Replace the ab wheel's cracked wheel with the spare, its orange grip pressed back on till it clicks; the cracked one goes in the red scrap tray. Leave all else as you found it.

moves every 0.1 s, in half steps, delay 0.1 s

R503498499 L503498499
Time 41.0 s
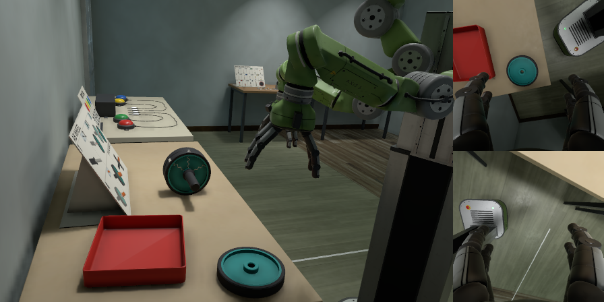C518 R553589576494600500433495574126t518426647i518574647m482574647r482426647e619543532 L534565434492599508600508502126t518574647i518426647m482426647r482574647e612522445

B502497498
B506490492
B511480485
L496502505 B517470477
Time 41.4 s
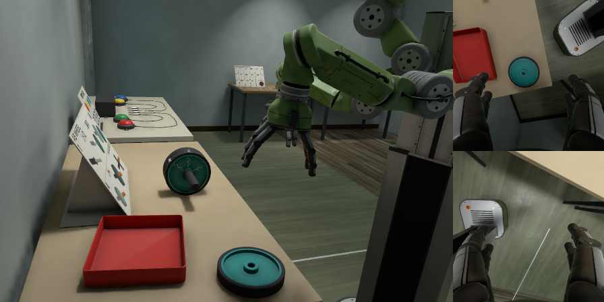C518 R552588579493600501435495576126t518426647i518574647m482574647r482426647e615543535 L529564438492599508600508500126t518574647i518426647m482426647r482574647e605522448

B522461470
B526453464
B528448461
B530444458
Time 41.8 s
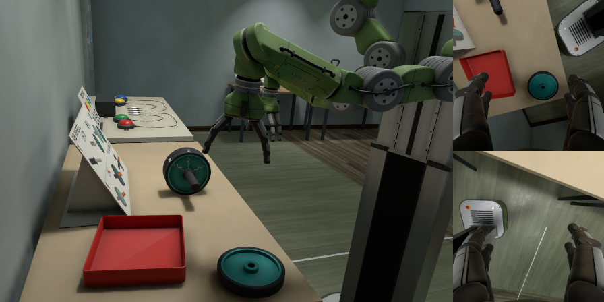C518 R538589599494600501443495582126t518426647i518574647m482574647r482426647e597543548 L501565461493599509599508490126t518574647i518426647m482426647r482574647e579522463

B531443456
B531442456
B530444457
B528448460
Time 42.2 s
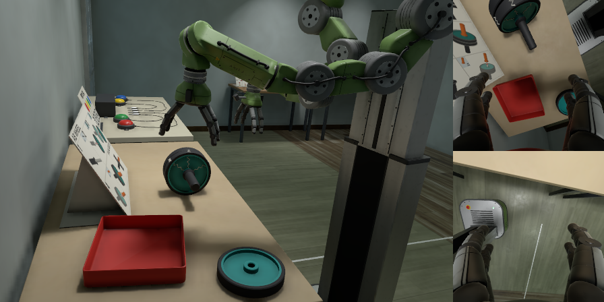C518 R525589626494600502454496589126t518426647i518574647m482574647r482426647e578543567 L470565494494599510597508477126t518574647i518426647m482426647r482574647e549522485

B525455465
B521461471
B517470477
B511480485
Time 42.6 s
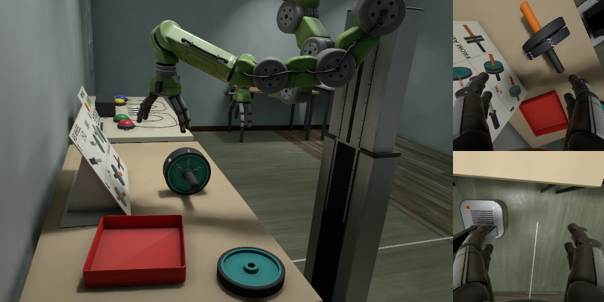C518 R518590644494600502462496592126t518426647i518574647m482574647r482426647e568543579 L453565517496599510595507469126t518574647i518426647m482426647r482574647e533522499

B506491492
R507496494
hold
hold
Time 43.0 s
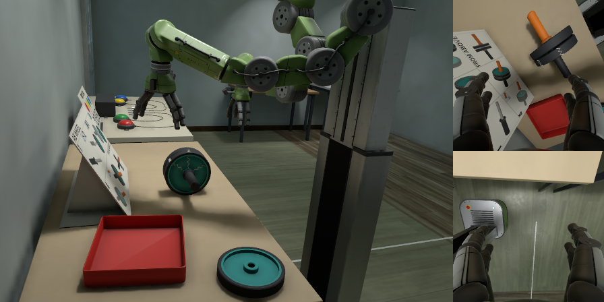C518 R518589648494600502464496593126t518426647i518574647m482574647r482426647e564543584 L449565522495599510594508467126t518574647i518426647m482426647r482574647e527523505

hold
hold
hold
hold
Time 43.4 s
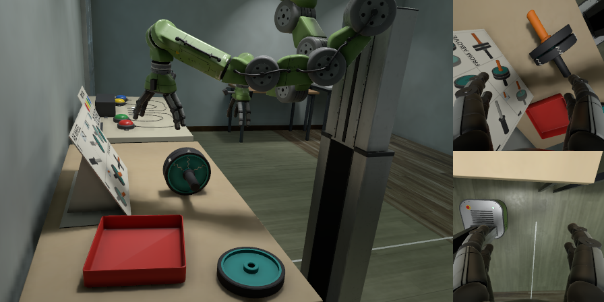C518 R517589648494600502464496593126t518426647i518574647m482574647r482426647e564543584 L449565522495599510594508467126t518574647i518426647m482426647r482574647e526522505

hold
hold
R488494493500492500500t500504500i500496500m500496500r500504500 L504486491498510504500t500496500i500504500m500504500r500496500
R468490487499482502500t500509500i500491500m500491500r500509500 L500476489496524509500t500490500i500510500m500510500r500490500
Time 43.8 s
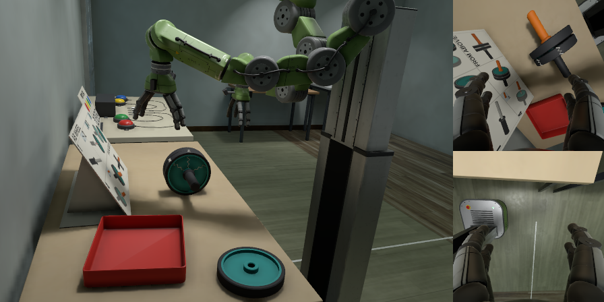C518 R517589648494600502463496593126t518426647i518574647m482574647r482426647e564543584 L449565522495599510594508466126t518574647i518426647m482426647r482574647e526522505

R444490479501466503500t500512500i500489500m500489500r500511500 L499470482493542517500t500488500i500512500m500512500r500488500
R424492469501450503500t500510500i500489500m500489500r500511500 L499470476490556524500t500490500i500511500m500511500r500489500
R413490460500438504500t500507500i500489500m500489500r500511500 L500470472485564526500t500493500i500511500m500511500r500489500
R409490452501428507500t500505500i500489500m500489500r500511500 L503472471482568527500t500495500i500511500m500511500r500489500
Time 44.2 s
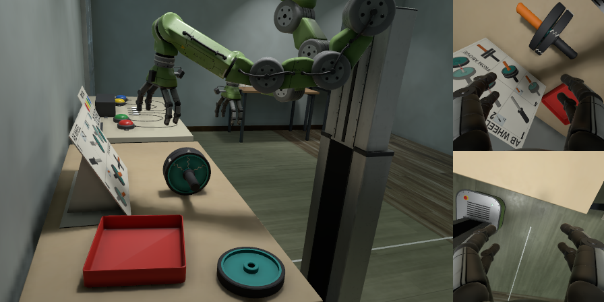C518 R503587643493600501438495578104t518440647i518560647m482560647r482440647e562543588 L448559518484598507575517436104t518560647i518440647m482440647r482560647e530523504

R410490444503422508500t500505500i500489500m500489500r500511500 L506476470479570526500t500495500i500511500m500511500r500489500
R414492439503420508500t500506500i500489500m500489500r500511500 L508480471474568526500t500494500i500511500m500511500r500489500
R419492439503420510500t500507500i500489500m500489500r500511500e465516516 L507480473472568526500t500493500i500511500m500511500r500489500e520510497
R426494438503420510500t500508500i500490500m500490500r500510500e479512509 L506482474469566524500t500492500i500511500m500511500r500489500e537516493
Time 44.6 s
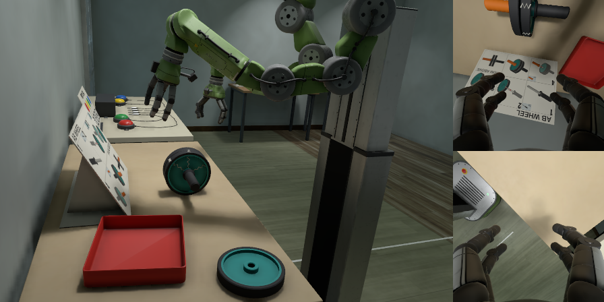C518 R484586631489599498406490532083t518447647i518546647m482546647r482454647e556543593 L449554512468595503530514406083t518553647i518454647m482454647r482546647e537527502

R431494435506418511500t500509500i500496500m500496500r500504500 L509482473466566525500t500491500i500510500m500510500r500490500
R440492435506420511500t500509500i500496500m500496500r500504500 L512484475464564524500t500491500i500505500m500505500r500495500
R450492432506420511500t500504500i500499500m500499500r500501500 L512488475461562521500t500491500i500504500m500504500r500496500
R455494430507420514500t500506499i500485497m500485497r500515497 L512486475457560521500t500495500i500501500m500501500r500499500
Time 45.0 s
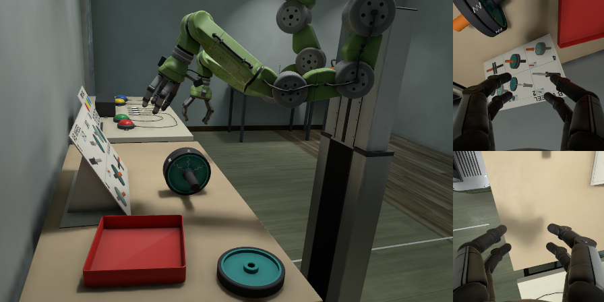C518 R470585617484599494405483473065t518458647i518539647m482539647r482461647e549545594 L450550507452588499481489402062t518542647i518464647m482464647r482536647e546532501

R459494430509420515500t500502500i500499500m500499500r500501500 L512488475455560521500t500493499i500515497m500515497r500485497
R466494430509420515500t500506499i500495499m500495499r500505499 L515490478453558520500t500498500i500501500m500501500r500499500
R474496427509422515500t500501500i500506501m500506501r500494501 L515490478449556520500t500494499i500505499m500505499r500495499
R481494425511422515500 L515492478447554519500t500499500i500494501m500494501r500506501
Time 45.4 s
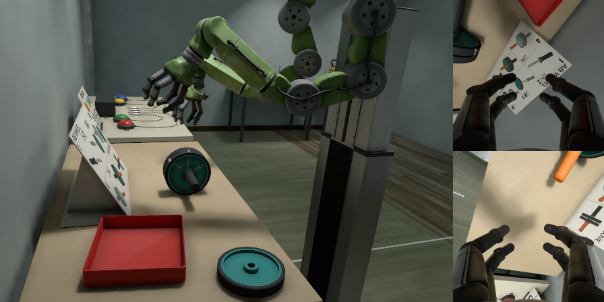C518 R460584599479597490445479419054t518463646i518534646m482534646r482466646e546548593 L452547501437577494444449434049t518535647i518470646m482470646r482530646e558538499

R488494424513422516500 L517494479446552517500
R492496423515422517500 L519494480444550516500
R497498421515422517500 L519496480441548517500
R502496421515422517500 L519498480439544516500
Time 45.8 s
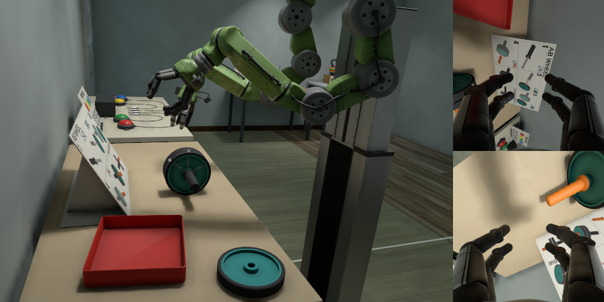C518 R458583583474596487502487401059t518462647i518537647m482537647r482463647e546550590 L455546497425565490436425485052t518534646i518466647m482466647r482534647e569543498

R509496419515422517500 L520498482438542516500
R516498418516422519500 L522500483436540515500
R523500417518424520500 L522500483434538514500
R530498415518424520500 L525500482432534513500
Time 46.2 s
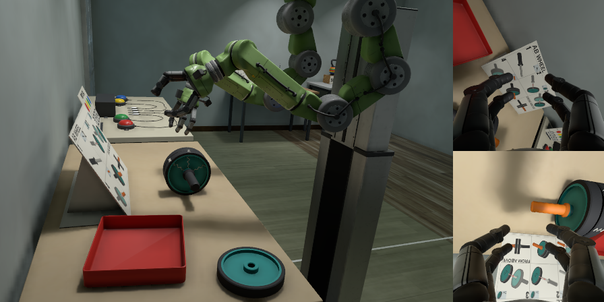C518 R461583565470594483557503418059t518462647i518538647m482538647r482463647e550553588 L459545493415552486448425541052t518534646i518466647m482466647r482534647e581547497

R536500411520424521500 L526504485430532513500
R542502411520424521500 L526506485430530513500
R550504408520424521500 L526510485428526512500
R555504408521426522500 L527510487428522512500
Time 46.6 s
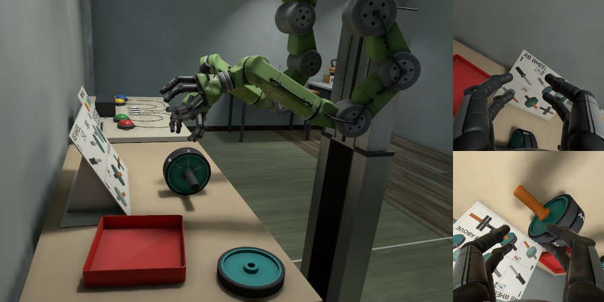C518 R469583546466592479589525463059t518462647i518538647m482538647r482463647e555555588 L464546489408536483467455583052t518534646i518466647m482466647r482534647e594549496

R561506408521430522500 L528514490431520511500
R564510412520434521500 L525516491438516509500
R560516421517444518500 L519518495457510506500
R553518433514454514500 L513516499474504505500
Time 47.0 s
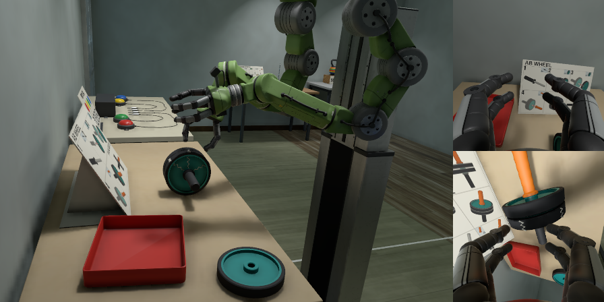C518 R482586527463590477590541512059t518462647i518538647m482538647r482463647e559557590 L468549487405523481479495598052t518534646i518466647m482466647r482534647e604550496

R534520453509468510500 L506510500488502504500
R517520474504482506500
R506512490
Re496512494
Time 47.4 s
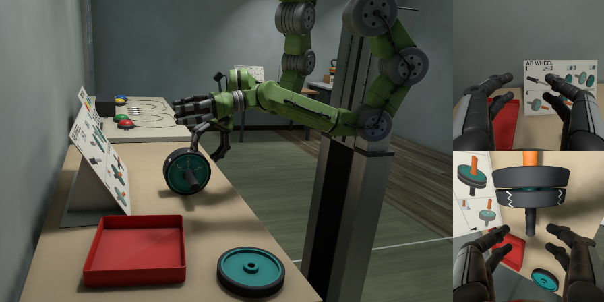C518 R487589520461589475585545528059t518462647i518538647m482538647r482463647e560558590 L469550487404520480480500598052t518534646i518466647m482466647r482534647e605550496

L502498501
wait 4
L502498501
L504498502
R502498501
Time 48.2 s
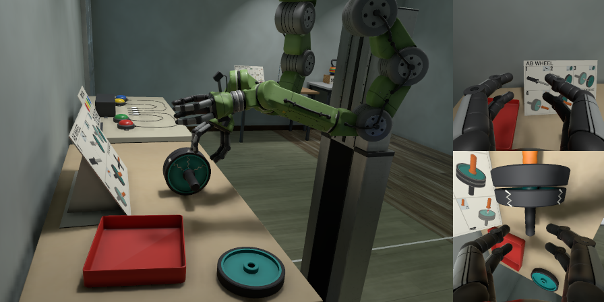C518 R487590520462589475585545528059t518462647i518538647m482538647r482463647e560559590 L469550487404520480480499598052t518534646i518466647m482466647r482534647e605550496

hold
hold
hold
R496516505t500505500i500495500m500495500r500505500
R488534508
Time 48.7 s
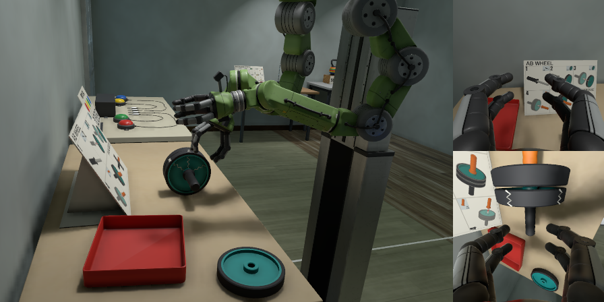C518 R487590520462589474585545528059t518462647i518537647m482537647r482463647e560559590 L469550487404520480480499598052t518534646i518466647m482466647r482534647e605550496

R480552507t500505500i500495500m500495500r500505500
R474562500500502500500t500501500i500499500m500499500r500501500
R473568493t500508499i500489498m500489498r500511498
R473566487t500502500i500497500m500497500r500503500
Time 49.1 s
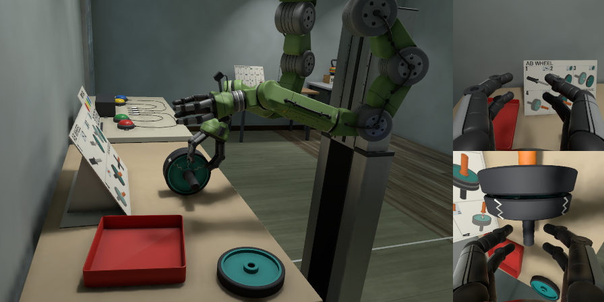C518 R482602520462589475585544528049t518467647i518533647m482533647r482467647e559560589 L469550487404521480480499598052t518534646i518466647m482466647r482534647e605550496

R479552487t500506499i500491498m500491498r500509498
R489532491t500499501i500503501m500503501r500497501 L502498501
R495514496
hold
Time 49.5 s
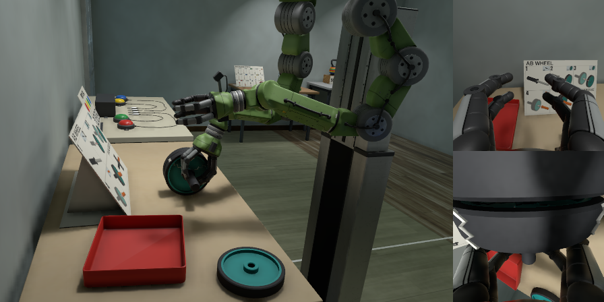C518 R478611518462589475585544528037t518473646i518526646m482526646r482474646e557561587 L469550487404521480480499598052t518534646i518466647m482466647r482534647e605550496

Rt500499500
hold
hold
R502500501
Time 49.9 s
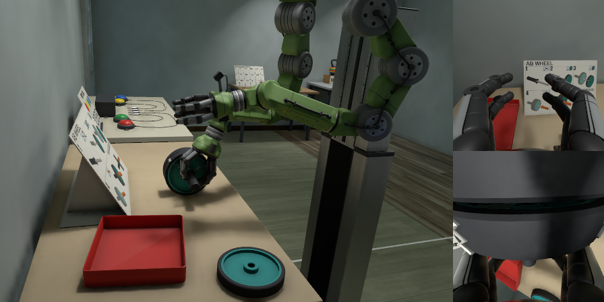C518 R478612518462589475585544527044t518470647i518530647m482530647r482470647e557561587 L469550487404521480480499598052t518534646i518466647m482466647r482534647e605550496

Rt500503500i500497500m500497500r500503500
Rt500506500i500494500m500494500r500506500
hold
Rt500506500i500494500m500494500r500506500
Rt500506500i500494500m500494500r500506500
Rt500506500i500494500m500494500r500506500
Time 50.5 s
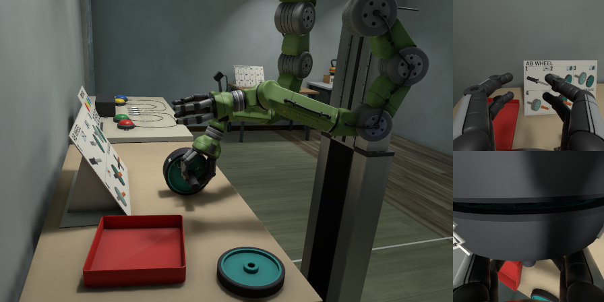C518 R478612518462589475585544527032t518476647i518524647m482524647r482476647e557561587 L469550487404521480480499598052t518534646i518466647m482466647r482534647e605550496

Rt500500499i500494500m500499500r500501500
Rt500513495i500482493m500482493r500518493
Rt500526488i500466482m500465482r500535482
Rt500535481i500455471m500455471r500546471
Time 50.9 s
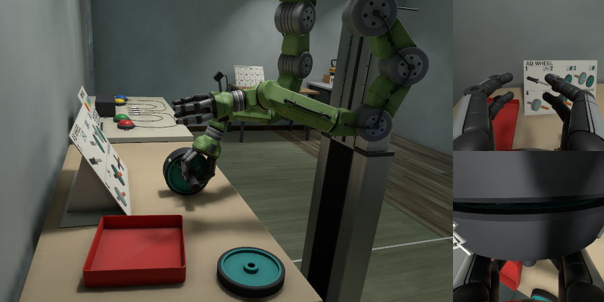C518 R478612518462589475585544527026t518479647i518520647m482521647r482479647e557561587 L469550487404521480480499598052t518534646i518466647m482466647r482534647e605550496

R502494501t500533482i500456472m500456472
R502480501m500456473r500544473
R502468501
R499464502503498503500r500543474
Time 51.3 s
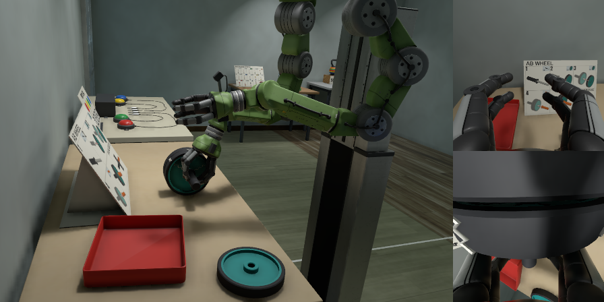C518 R478610518462589475585544527023t519481646i518520647m482520646r482480645e557560587 L469550487404521480480499598052t518534646i518466647m482466647r482534647e605550496

R498466504507496505500
R493478506511494511500
R489494511515490517500
R483506515520486521500
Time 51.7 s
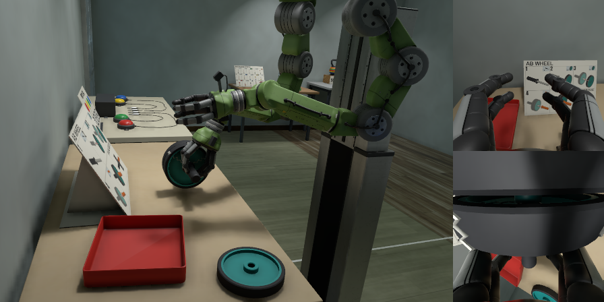C518 R477605518460588476583546531023t519481646i518520647m482520646r482480646e556560587 L469550487404520480480499598052t518534646i518466647m482466647r482534647e605550496

R481510516524484525500
R479510515526482528500
R479508515524482527500
R479508515524482527500
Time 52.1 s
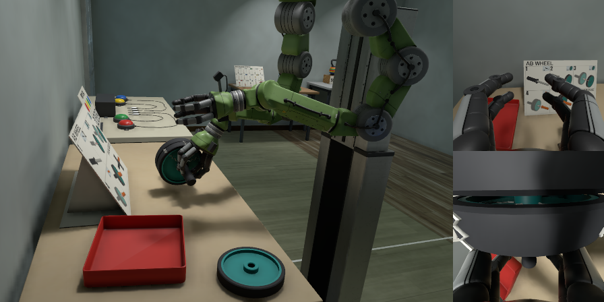C518 R471608522446583484568554550023t519481646i518520647m482520646r482480645e558561588 L469550487404521480480499598052t518534646i518466647m482466647r482534647e605550496

R479508515526482528500
R477508514526482528500
R477508514523482529500
R478508513523484529500
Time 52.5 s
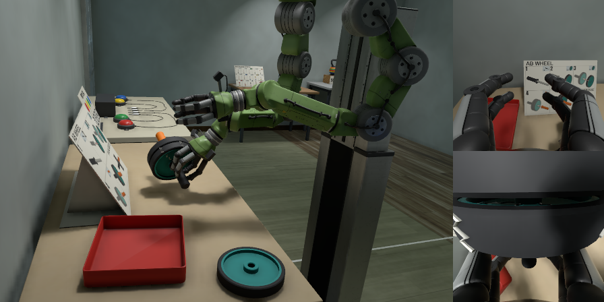C518 R465611525433573489550555567023t519481646i518520647m482520646r482480646e559562589 L469550487404521480480499598052t518534646i518466647m482466647r482534647e605550496

R480506513526484528500t500531483i500455471
R478504513526482528500
R476504512524482527500 L501500503
R477502510523482529500 L500502515
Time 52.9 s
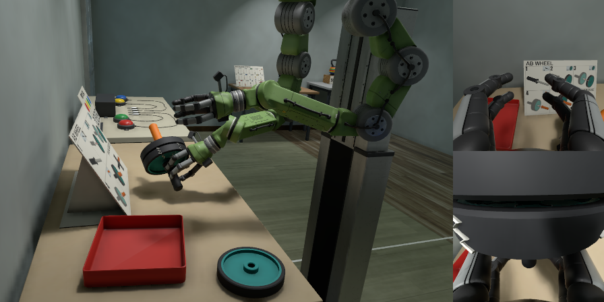C518 R460612527422563491533552579023t519481646i518520647m482520646r482480646e559562590 L469550487404521480480499598052t518534646i518466647m482466647r482534647e605550496

R477502510523482529500 L498508532
R476502512524482527500 L494514552
R474500511524482527500 L489520569
R474498511524484527500 L486524583
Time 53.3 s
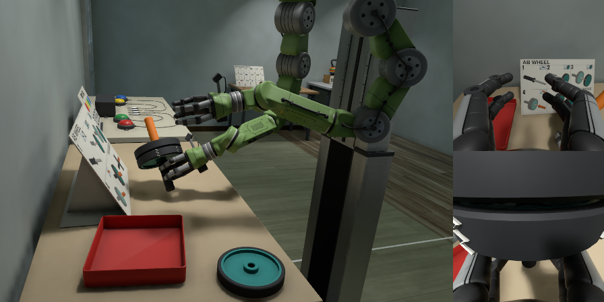C518 R454613529413548489512542590023t519481646i518520646m482520646r482480646e560563590 L468552493404521480480500598052t518534646i518466647m482466647r482534647e604552494

R474498511523484529500 L485526591
R473496508523482529500 L485526595
R475496509524482527500 L483528595
R473494508524482527500 L482528592
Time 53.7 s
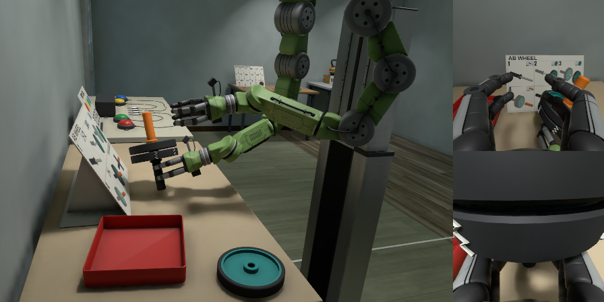C518 R447613531406530483491525596023t519481646i518520646m482520646r482481646e558563589 L463559515404520480479500598052t518534646i518466647m482466647r482534647e592555496

R474494507522484526500 L484526586
R476492505521484523500 L485522574
R479492504520486521500 L485518559
R486496503515490517500 L488512534
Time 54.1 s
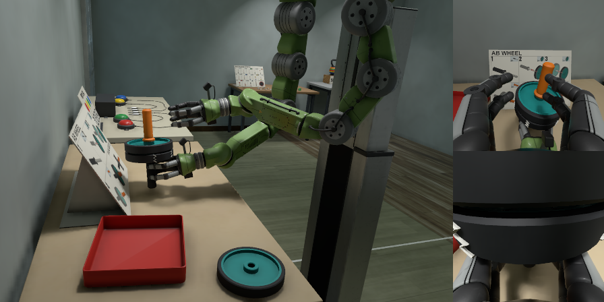C518 R441612532405517476477507597023t519481646i518520646m482520646r482481646e555564587 L459564532404520480479500598052t518534646i518466647m482466647r482534647e582556502

R492496499509492510500 L491506516
R498496499505496504500
hold
hold
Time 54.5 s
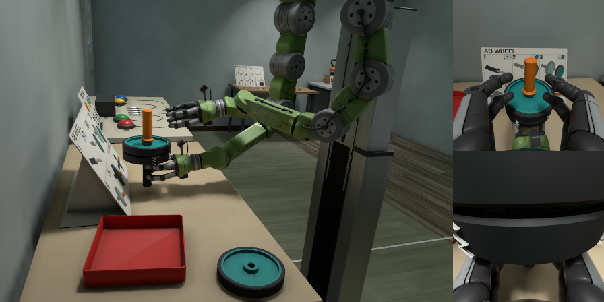C518 R439612532405513472472500596023t519481646i518520646m482520646r482481646e553563586 L457566535404520480480500598052t518534646i518466647m482466647r482534647e581556503

L503498499
hold
hold
hold
hold
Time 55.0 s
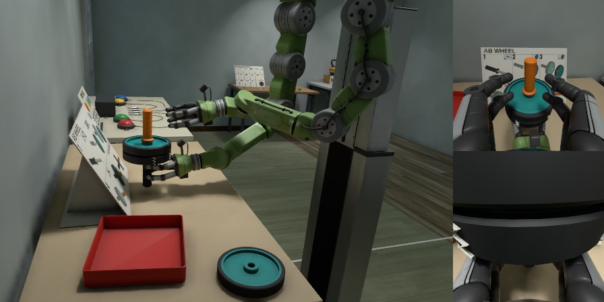C518 R439612532405513472472500596023t519481646i518520646m482520646r482481646e553563586 L457566535404521480480500598052t518534646i518466647m482466647r482534647e581556503

hold
R503494499t500531484i500455470r500543475 L505498498
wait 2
R503496499
hold
L500498500t500497500i500503500m500503500r500497500
L489500500i500505499m500505499r500495499
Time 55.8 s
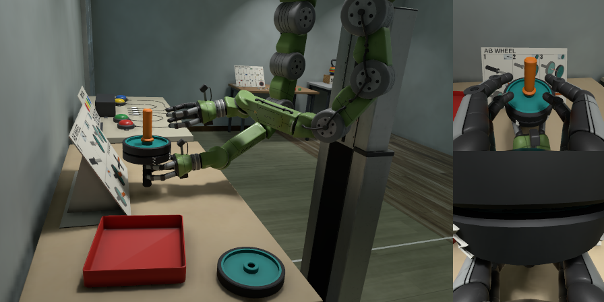C518 R439612532405513472472500596023t519481646i518520646m482520646r482481646e553563586 L457566535404521480480500598052t518534646i518466647m482466647r482534647e581556503

L477504499497500501500t500487498i500518496m500518496r500482496
L463506496t500498500i500503500m500503500r500497500
L453508494i500497501m500497501r500503501
L447510492499500502500
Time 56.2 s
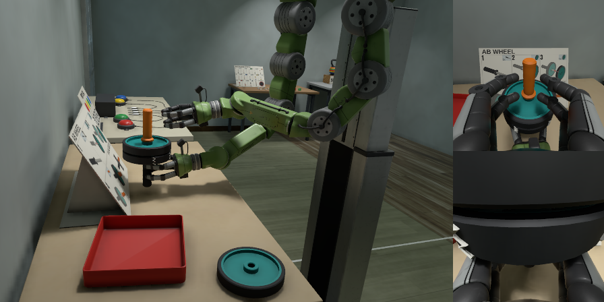C518 R439612532405513472472500596023t519481646i518520646m482520646r482481646e553563586 L450567534404520480480501598035t518527646i518476645m482476645r482524645e575555506

R503496499499500502500 L452510491
L464506492
R504496500 L479502494
L491500496
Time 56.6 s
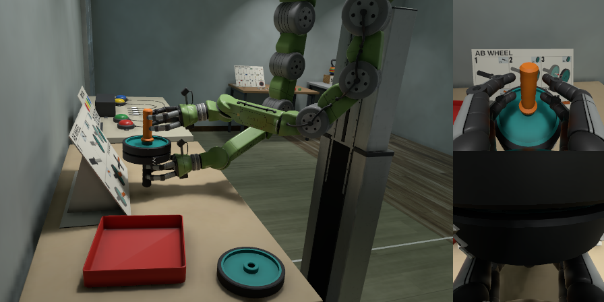C518 R438612532405512472472500596023t519481646i518520646m482520646r482480646e553563586 L440569533404519480480501598043t518530646i518470646m482470646r482530646e568554508

hold
hold
hold
Lt500498500i500502500m500502500r500498500
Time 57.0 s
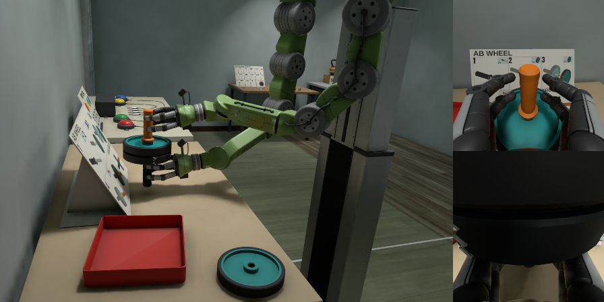C518 R439612532405512472472500596023t519481646i518520646m482520646r482481646e553563586 L440569532404519480480501598043t518530646i518470646m482470646r482530646e568554508

Lt500495500i500505500m500505500r500495500
hold
Lt500495500i500504500m500504500r500496500
Lt500495500i500504500m500504500r500496500
Lt500495500i500504500m500504500r500496500
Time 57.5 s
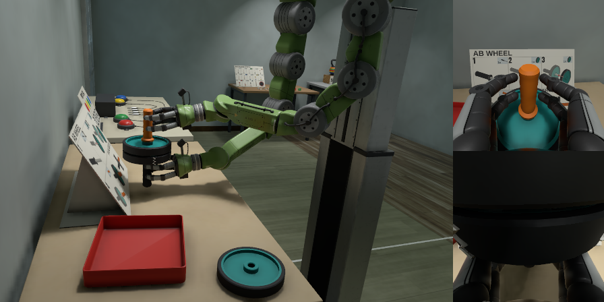C518 R439612532405512472472500596023t519481646i518520646m482520646r482481646e553563586 L439569532404519480480501598034t518525646i518475646m482475646r482525646e568554508

Lt500495500i500504500m500504500r500496500
Lt500501500i500504500m500504500r500496500
Lt500499500i500501500m500501500r500499500
Lt500486495i500519493m500518493r500482493
Lt500473488i500534483m500534483r500465483
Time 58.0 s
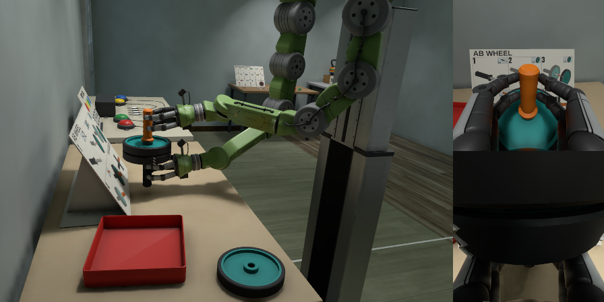C518 R439612532405512472472500596023t519481646i518520646m482520646r482481646e553563586 L439569532404519480480501598027t518521647i518478647m482478647r482522647e568554508

Lt500467482i500544473m500544473r500456473
L503496499m500543474
L503486499t500469483r500459475
L503474499
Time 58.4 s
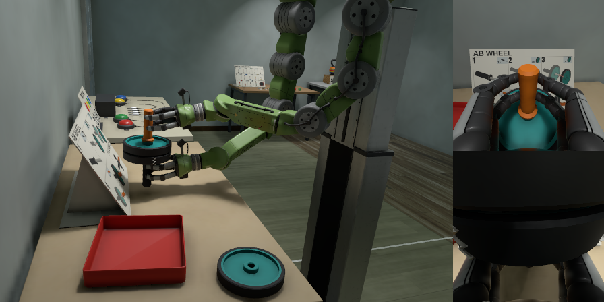C518 R438612532405512472472500596023t519481646i518519646m482520646r482481646e553563586 L440569532404520480480501598022t519518646i518480646m482480645r482519645e568554508

L502464501
L502458501
L504460500
L503450499
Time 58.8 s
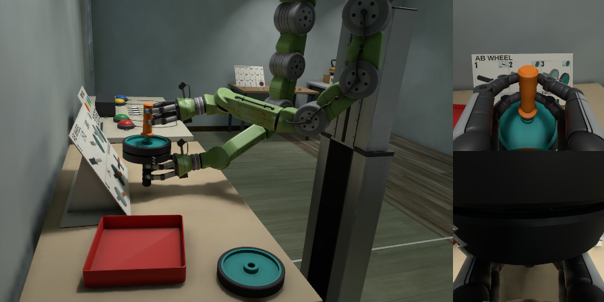C518 R438612532405512472472500596023t519481646i518520646m482520646r482480646e553563586 L440563532404520480480501598022t519518646i518480646m482481645r482518645e568553508

Ri500455469 L504442500
L504442500
L504450502
L504464500
